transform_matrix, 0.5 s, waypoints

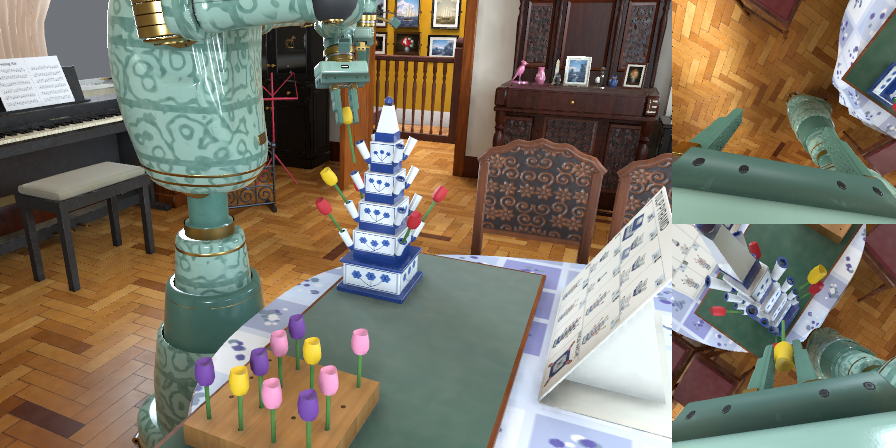R 354 -50 360, 18 -34 -92, -87 -49 1, 24. L 346 341 422, 0 0 -100, 1 -100 0, 110. Base. Camera 512 -1281 568, -14 93 -34, 99 15 1
right matrix: 0.452 -0.873 0.182 0.354 -0.803 -0.487 -0.344 -0.050 0.389 0.010 -0.921 0.360; gripper: 0.024
left matrix: 1.000 0.009 -0.002 0.346 0.009 -1.000 0.000 0.341 -0.002 0.000 -1.000 0.422; gripper: 0.110
base: 0.000 0.000 0.000

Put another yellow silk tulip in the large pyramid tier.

right matrix: 0.454 -0.871 0.186 0.377 -0.806 -0.491 -0.332 -0.017 0.380 0.000 -0.925 0.314; gripper: 0.019
left matrix: 1.000 0.009 -0.002 0.346 0.009 -1.000 -0.001 0.340 -0.002 0.001 -1.000 0.422
